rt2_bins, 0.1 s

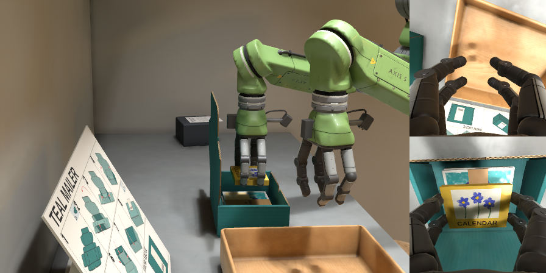R 537 -35 105, 0 0 -100, 5 100 0, 94, tips 19 -57 148, 18 53 147, -18 54 147, -18 -56 146. L 458 258 164, 0 0 -100, -27 96 0, 34, tips 18 25 147, 18 -25 147, -18 -25 147, -18 25 146. Base. Camera 767 1185 517, -10 -96 -26, -99 10 2

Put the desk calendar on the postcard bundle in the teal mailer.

0 128 128 118 127 129 130 95 128 128 128 128 128 128 128 128 128 128 128 128 128 128 128 128 128 128 185 128 128 128 128 128 128 128 128 128 128 128 128 128 128 128
